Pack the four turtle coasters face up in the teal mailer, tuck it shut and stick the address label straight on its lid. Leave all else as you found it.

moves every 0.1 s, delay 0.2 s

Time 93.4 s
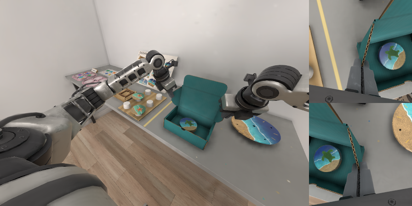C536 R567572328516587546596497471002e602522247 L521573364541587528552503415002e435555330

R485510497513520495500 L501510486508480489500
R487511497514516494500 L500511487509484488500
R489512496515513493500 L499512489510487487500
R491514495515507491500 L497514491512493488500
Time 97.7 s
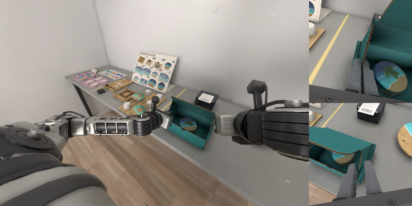C536 R554560314508572569599486503028e604500232 L518588353557536574579500439002e415571312

R491485521482473500500e493515524
R489490524481472500500e487524538
R489497524482474500500
R489501525484477500500
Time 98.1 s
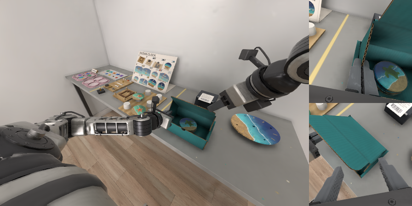C536 R551551322484587546590493544064e601503241 L518588353557536574580500439002e415571312

R489503525486479500500
R491505523488482500500
R493506520490485500500
R495513513494490500500
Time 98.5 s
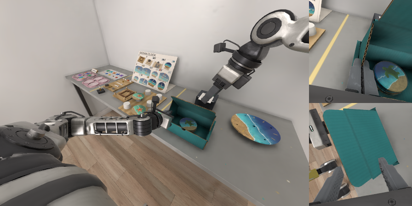C536 R546552333473595516569508572064e585510259 L518588352557536574579500439002e415571312

R497522504498496500500
R499527497499500500500
R497527494499501501503e511509497
R497525495498501501500
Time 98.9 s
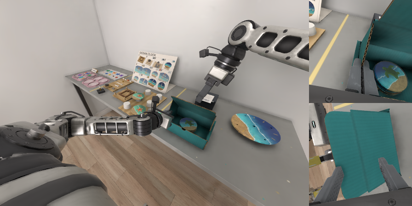C536 R543559337471596504560515579064e578516265 L518588352557535574579500439002e415571312

R498525496498501502505
R500525499499500501500
R501522500501500499500
R503519502506500495500
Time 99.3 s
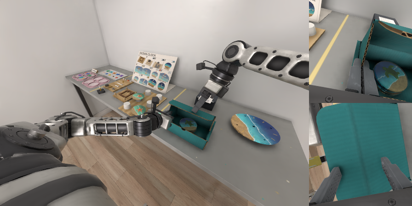C536 R542569334468595501560519578072e581521265 L518588352557535574579500439002e415571312

R504515504512500490495
R504512504516500487500e513488490
R504509505517501487485e511485490
R505506505515501488500e507486492
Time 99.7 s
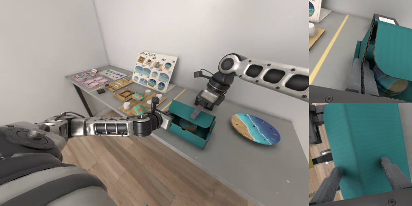C536 R543576335479597515561501579067e585519262 L518588353557535574579500439002e415571312

R504505504513500489490 L500500500500500500513
R504504504509500493491
R502502502504500497500
L496498494
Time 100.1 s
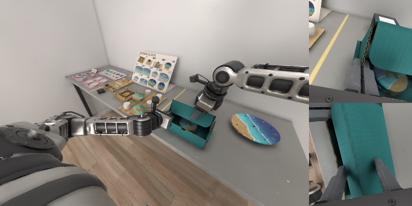C536 R544578337492594532559478577048e587515259 L518588353557535574579500439015e415571312

L489494486500500501500
R500503500503500498500 L487487487504507504500
R499506498506500496500 L489480494511516508500
R498509496508500494500 L490477502516520513500
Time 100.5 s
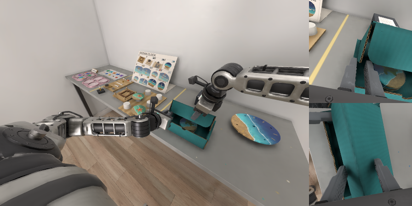C536 R544578337494594534559476577049e587514259 L515586349558535574578501438015e410567312

R497511496510501492500 L490477508519521516500
R497513496511501491500 L490482518520518518500
R497513495511500491500e493492502 L490488527521514520500
R498513496510500492500e492494503 L494494530519510519500
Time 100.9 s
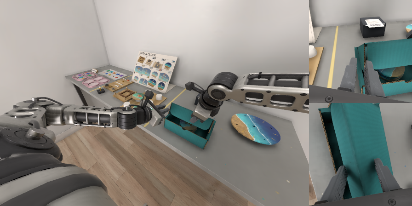C536 R543582336503588546556460572049e586511259 L511576350571532563554533423015e400548311

R498512497509500492500 L498497528515506516500
R498511497508500493500 L503499526512503514500
R498510497506500495500 L506500526511502514500
R499508498496500503500 L508501525510502513500
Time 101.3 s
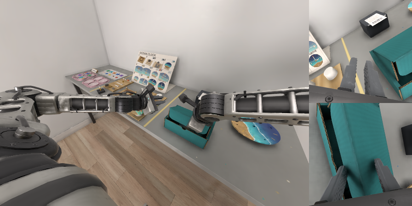C536 R541587334515578561550441564049e583510260 L509573364570535563529566431015e401546313

R500504498483500513503 L509500524509502512500
R499502498476500518500 L511501523508502512500
R497502496476500519507 L512501522508502512533
R494503495479499518500 L513500522507502511500
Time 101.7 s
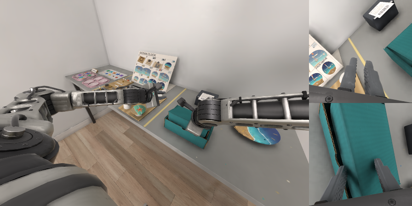C536 R541589333507587549555456571054e585513260 L512573374565538566516578439015e408549319

R494505494483499515507 L514499521506502511500
R495508495487500511500 L515499520506502510500
R496508496489500508504 L516500519506503510500e521497512
R496508496492500506500 L516499518505503510500
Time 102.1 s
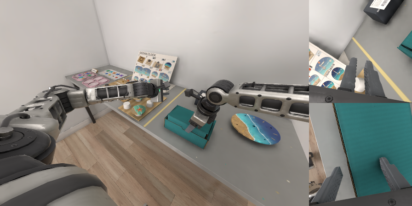C536 R539591331484596521561493579068e587521261 L519573384560543568498585448048e418550324

R497507497495500505503 L517498518505502510500
R498505498497500503500 L519499516505502510500
L520499515504503509500
R500493500 L522500511504502508500
